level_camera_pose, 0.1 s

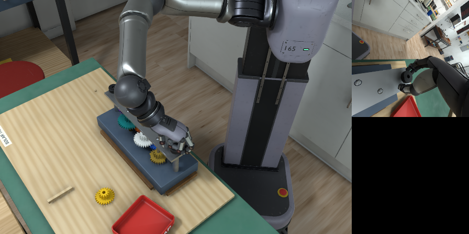R 1 719 560, -2 100 1, 97 2 -25, 35, tips 13 16 105, 20 63 106, 6 63 105, -8 34 53. Base. Camera 1730, 0 74 68, 100 -1 0
R500680390498600501597502475035t500500500i500500500m500500500r500500500 B500500500

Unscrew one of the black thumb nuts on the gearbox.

R501680390500600500568500426035i500501500r500500501
